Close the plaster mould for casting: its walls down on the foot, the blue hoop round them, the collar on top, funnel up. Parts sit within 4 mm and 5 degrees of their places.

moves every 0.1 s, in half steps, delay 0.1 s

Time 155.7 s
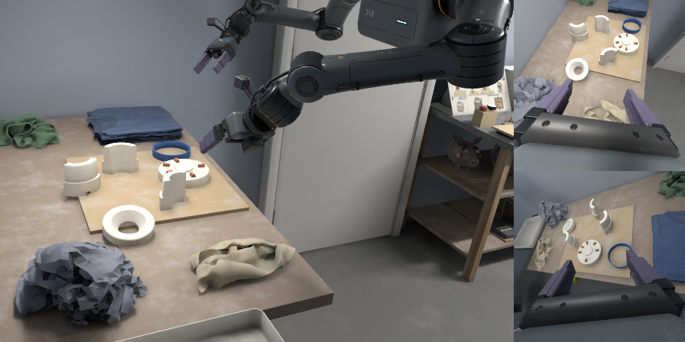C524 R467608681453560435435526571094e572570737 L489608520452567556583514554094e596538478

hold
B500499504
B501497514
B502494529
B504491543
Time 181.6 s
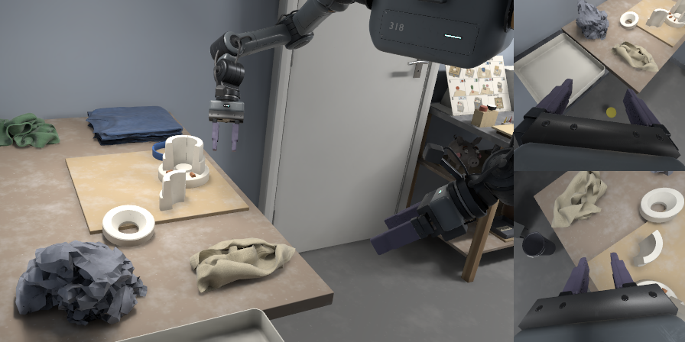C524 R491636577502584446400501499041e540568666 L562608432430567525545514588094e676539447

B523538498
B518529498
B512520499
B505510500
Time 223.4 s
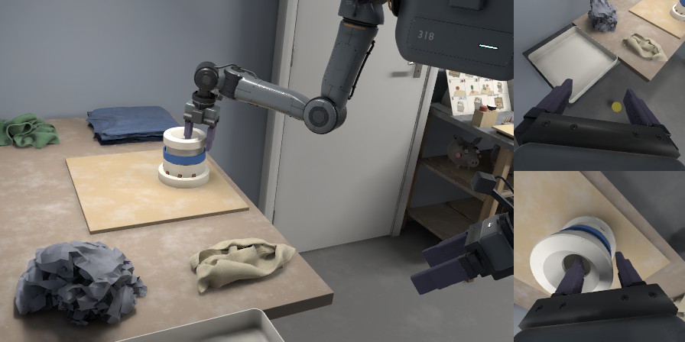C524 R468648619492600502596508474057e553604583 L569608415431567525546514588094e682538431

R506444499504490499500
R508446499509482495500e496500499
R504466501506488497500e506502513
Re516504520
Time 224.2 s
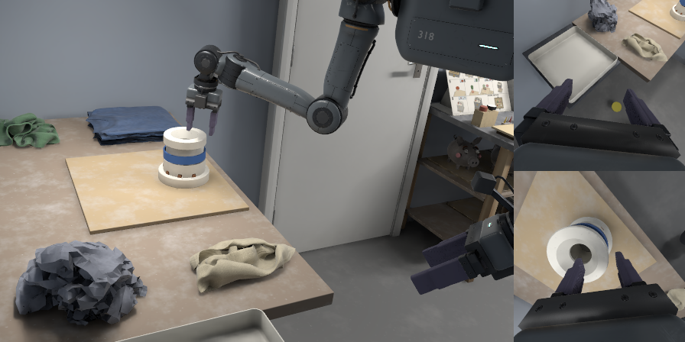C524 R469637618493600505598507482057e556605588 L569608415430567525546514588094e682538431

R502500500500498500537e511500526
R508488499506488499500
R519474496513476496500
R527470495515470496500
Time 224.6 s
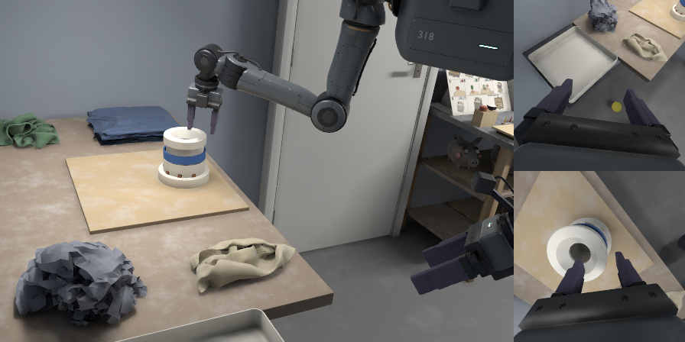C524 R471634618494599509599507492069e559605593 L569608415431567525546514588094e682538431

R529476494514468498500
R533484492514470498500
R533490492514470498500
R533494492516468500500
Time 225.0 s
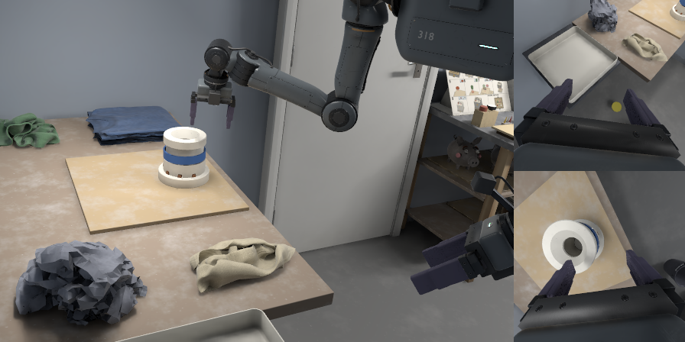C524 R478630617492598519599505516094e568605597 L569608415431567525546514588094e682538431

R531494492516468502500
R532494490514470502500
R532492490514470502500
R532492490516468504500
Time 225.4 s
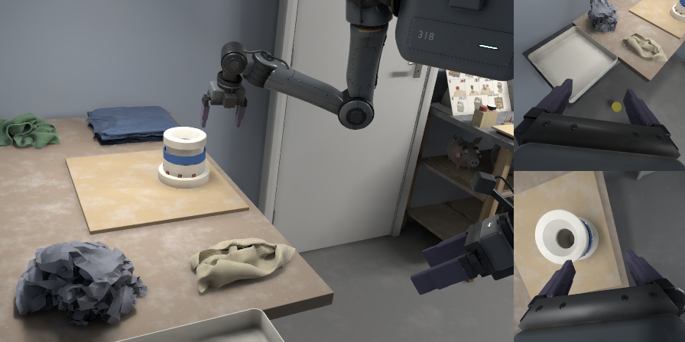C524 R485629614485595528592503539094e580603602 L569608415431567525546514588094e682538431

R534494490516468504500
R536492490513470506500
R536492488513470508500
R534494488511474505500
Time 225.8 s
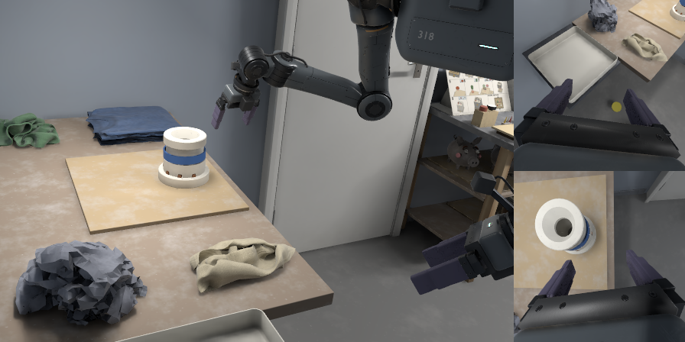C524 R493627612473590534580501560094e593597613 L569608415431567525546514588094e682538431

R527494491508480503500
R515496494504488502500
hold
R500500500
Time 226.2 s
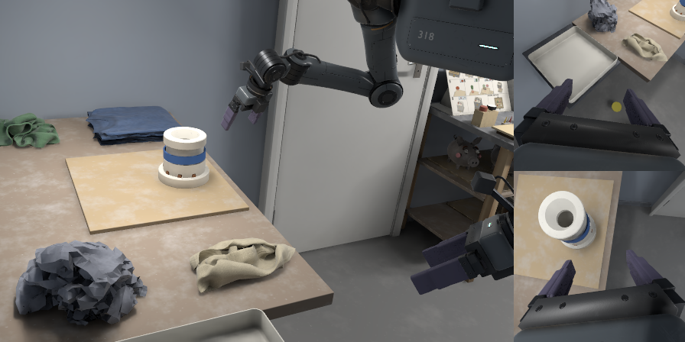C524 R497626611468588534573500568094e598592620 L569608415431567525546514588094e682538431

hold
hold
R500500500
hold
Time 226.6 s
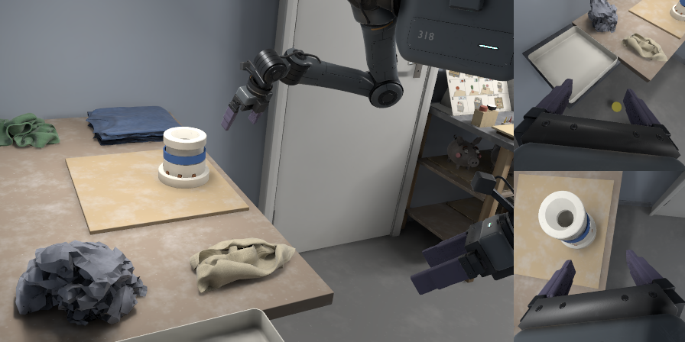C524 R497626611468588534573500568094e598593619 L569608415431567525546514588094e682538431

hold
hold
hold
hold
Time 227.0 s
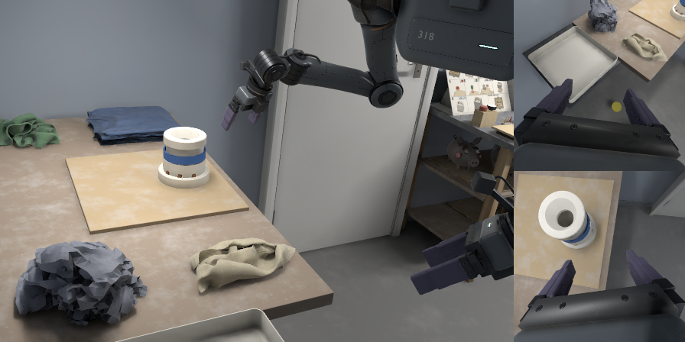C524 R497626611468588534573500568094e598593619 L569608415431567525546514588094e682538431

hold
hold
hold
hold
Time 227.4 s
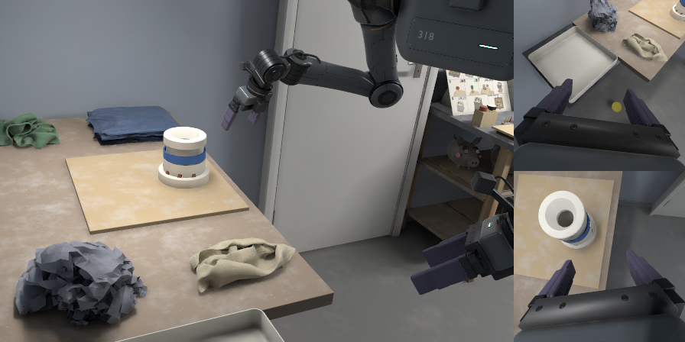C524 R497626611468588534573500568094e598593619 L569608415431567525546514588094e682538431

done
